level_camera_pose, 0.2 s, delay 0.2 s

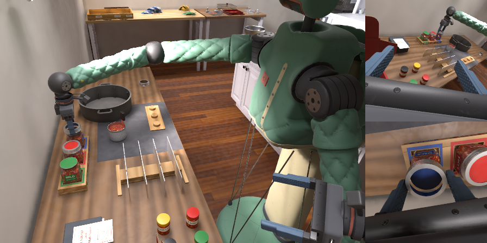R -470 649 916, 0 100 0, 36 0 -93, 69. L 198 425 349, -88 18 45, 42 -14 89, 110. Base. Camera 784, 1 56 83, 100 -2 0
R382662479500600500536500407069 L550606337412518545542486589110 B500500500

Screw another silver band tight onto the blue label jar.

R383665479501600500536500407055 L550606337412518544542486589110
